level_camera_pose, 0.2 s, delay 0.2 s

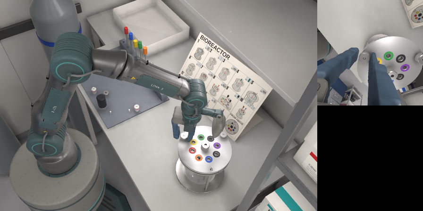R 109 1016 622, -1 100 0, 97 1 -23, 31. Base. Camera 1223, 0 80 60, 100 0 0
R527754406499600500597501477031 B500500500

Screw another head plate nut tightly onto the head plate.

R526754409500600500576500565031
